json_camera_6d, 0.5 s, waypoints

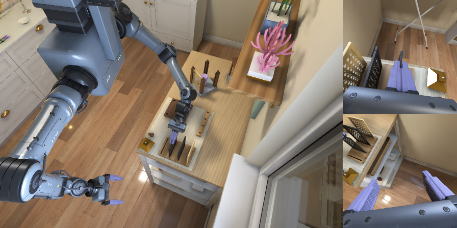R -238 350 947, 64 32 70, 15 84 -53, 94. L 5 157 1187, -30 94 17, -91 -34 23, 4. Base. Camera 2045, -2 -54 -84
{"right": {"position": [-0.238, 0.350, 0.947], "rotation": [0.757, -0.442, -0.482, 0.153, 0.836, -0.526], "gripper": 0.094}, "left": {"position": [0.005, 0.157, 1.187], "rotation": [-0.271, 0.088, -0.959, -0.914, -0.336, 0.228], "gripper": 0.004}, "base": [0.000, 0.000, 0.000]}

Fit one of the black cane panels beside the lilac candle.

{"right": {"position": [-0.238, 0.350, 0.947], "rotation": [0.757, -0.442, -0.482, 0.153, 0.836, -0.526], "gripper": 0.094}, "left": {"position": [0.006, 0.112, 1.143], "rotation": [-0.196, 0.112, -0.974, -0.957, -0.236, 0.166], "gripper": 0.000}, "base": [0.000, 0.000, 0.000]}
